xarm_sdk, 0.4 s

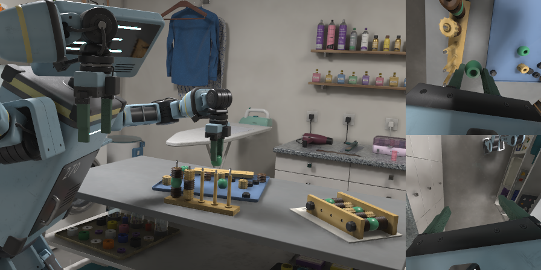R 308 -379 1193, 0 0 -100, 0 100 0, 110. L 483 340 1012, 1 0 -100, 31 95 0, 39. Base. Camera 644 -1252 1338, -13 98 -15, 99 14 4
right.set_servo_cartesian([307.8, -379.4, 1193.2, 180.0, -0.1, -180.0])
right.set_gripper_position(850)
left.set_servo_cartesian([482.9, 339.7, 1012.4, 180.0, 0.3, 161.6])
left.set_gripper_position(298)
base.move(0.0, 0.0, 0.0)

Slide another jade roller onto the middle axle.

right.set_servo_cartesian([307.6, -379.2, 1193.3, 180.0, -0.1, -180.0])
left.set_servo_cartesian([445.8, 279.9, 1046.0, 180.2, 0.0, 162.3])
left.set_gripper_position(193)
base.move(-0.1, 0.0, 0.0)
